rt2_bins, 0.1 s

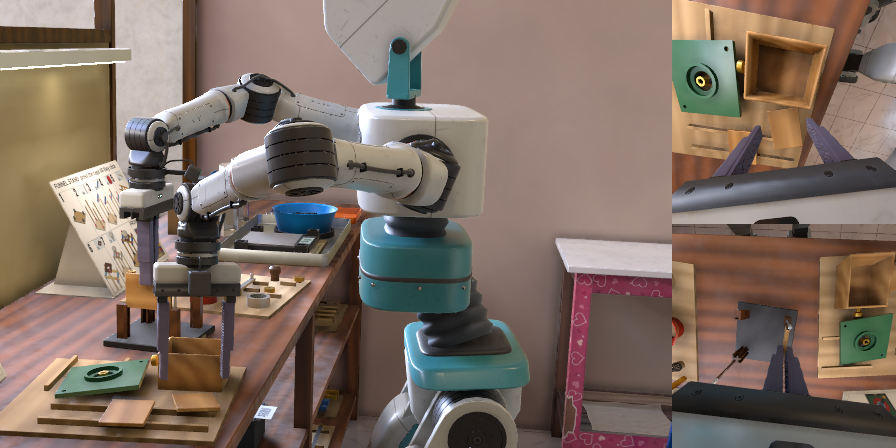R 520 10 133, 0 0 -100, 24 97 0, 4. L 394 289 60, 1 12 -99, -97 -26 -4, 82. Base. Camera 180 1709 573, 0 -98 -19, -100 -1 3

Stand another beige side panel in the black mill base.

0 128 128 122 128 128 128 254 128 128 123 127 126 128 91 128 128 128
